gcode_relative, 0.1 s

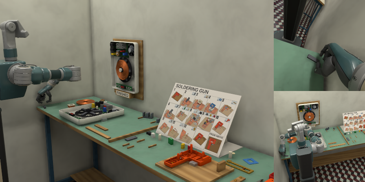R 321 216 28, 0 1 -100, -96 28 0, 13, tips 17 27 106, 18 67 108, 6 43 74, -10 40 66, -22 39 60. Base. Camera -514 -1896 605, 61 76 -22, 78 -63 -1

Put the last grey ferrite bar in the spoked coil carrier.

G91 G1 X-1.4 Y-1.7 Z-3.6 A0.0 B0.0 C0.0 S13.3
